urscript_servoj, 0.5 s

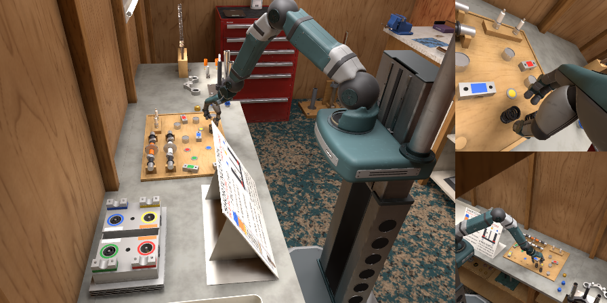R joints 50 55 98 -10 0, 466 -454 82, 0 0 -100, 65 -76 0, 40, tips 15 19 124, 24 75 125, 7 74 125. Torso joints 759. Base. Camera 533 873 846, -8 -81 -58, -100 9 2
servoj([0.8658, 0.9567, 1.7080, -0.1729, 0.0004])
rq_move(149)
set_thumb([0.015, 0.019, 0.124])
set_index([0.024, 0.075, 0.125])
set_middle([0.007, 0.074, 0.125])
set_torso([0.759])
set_base([0.000, 0.000, 0.0000])

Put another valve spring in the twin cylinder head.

servoj([0.8600, 1.0325, 1.6736, -0.2147, -0.0017])
rq_move(148)
set_base([0.000, 0.000, 0.0005])
